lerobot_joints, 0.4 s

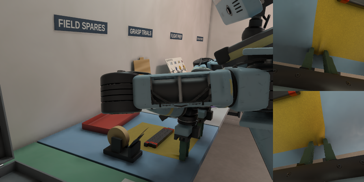R joints 114 31 -105 140 -108 82 -69, 287 -105 813, 1 0 -100, 0 -100 0, 25. L joints 114 32 -106 141 73 -81 111, 285 110 813, 0 0 -100, 0 -100 0, 25. Torso joints 378. Base. Camera 77 844 1199, 48 -85 -21, -87 -49 4
{"right_j1.pos": 113.6, "right_j2.pos": 31.1, "right_j3.pos": -105.4, "right_j4.pos": 140.0, "right_j5.pos": -107.7, "right_j6.pos": 82.2, "right_j7.pos": -69.2, "right_grip.pos": 23, "left_j1.pos": 114.4, "left_j2.pos": 31.8, "left_j3.pos": -106.3, "left_j4.pos": 140.6, "left_j5.pos": 72.7, "left_j6.pos": -81.3, "left_j7.pos": 110.9, "left_grip.pos": 22, "t1.pos": 377.9, "forward.pos": 0.0, "left.pos": 0.0, "turn_left.pos": 0.0}

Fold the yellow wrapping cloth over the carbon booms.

{"right_j1.pos": 112.4, "right_j2.pos": 28.1, "right_j3.pos": -105.5, "right_j4.pos": 137.6, "right_j5.pos": -108.0, "right_j6.pos": 82.5, "right_j7.pos": -68.1, "right_grip.pos": 8, "left_j1.pos": 113.3, "left_j2.pos": 29.3, "left_j3.pos": -106.1, "left_j4.pos": 138.5, "left_j5.pos": 72.7, "left_j6.pos": -81.3, "left_j7.pos": 111.5, "left_grip.pos": 6, "t1.pos": 376.9, "forward.pos": 0.2, "left.pos": 0.0, "turn_left.pos": 0.0}
